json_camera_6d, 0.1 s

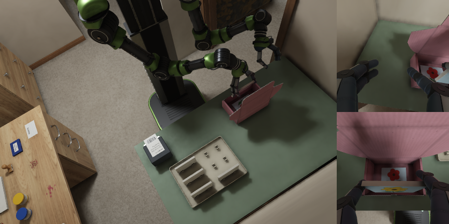R 404 -130 1299, 41 74 53, -82 56 -14, 110, tips 0 -64 147, 12 57 149, -12 69 147. L 555 -269 1327, 54 81 22, -82 57 -10, 60, tips 0 39 145, 12 -38 146, -12 -38 146. Base. Camera 2189, -19 -43 -88
{"right": {"position": [0.404, -0.130, 1.299], "rotation": [0.401, 0.379, -0.834, -0.818, 0.558, -0.140], "gripper": 0.110, "thumb": [0.000, -0.064, 0.147], "index": [0.012, 0.057, 0.149], "middle": [-0.012, 0.069, 0.147]}, "left": {"position": [0.555, -0.269, 1.327], "rotation": [0.204, 0.123, -0.971, -0.816, 0.570, -0.099], "gripper": 0.060, "thumb": [0.000, 0.039, 0.145], "index": [0.012, -0.038, 0.146], "middle": [-0.012, -0.038, 0.146]}, "base": [0.000, 0.000, 0.000]}

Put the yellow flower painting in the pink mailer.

{"right": {"position": [0.407, -0.124, 1.309], "rotation": [0.407, 0.385, -0.829, -0.818, 0.556, -0.143], "gripper": 0.095, "thumb": [0.000, -0.056, 0.149], "index": [0.012, 0.056, 0.149], "middle": [-0.012, 0.053, 0.150]}, "left": {"position": [0.555, -0.269, 1.327], "rotation": [0.204, 0.123, -0.971, -0.816, 0.570, -0.099], "gripper": 0.060, "thumb": [0.000, 0.039, 0.145], "index": [0.012, -0.038, 0.146], "middle": [-0.012, -0.038, 0.146]}, "base": [0.000, 0.000, 0.000]}
